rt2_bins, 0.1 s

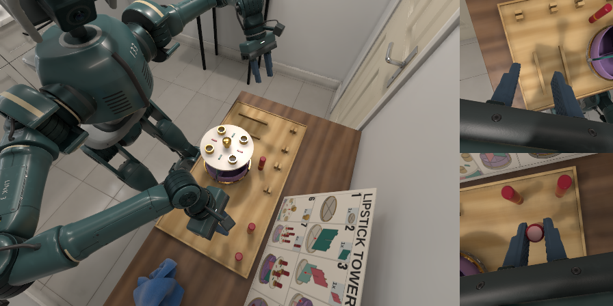R 537 -201 115, 44 3 -90, 6 -100 0, 20. L 437 281 211, 42 -21 -88, -45 -89 0, 42. Base. Camera 598 -297 701, -23 45 -86, 89 45 0

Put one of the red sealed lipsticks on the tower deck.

0 123 137 142 128 128 135 254 128 128 128 128 128 128 157 128 128 128
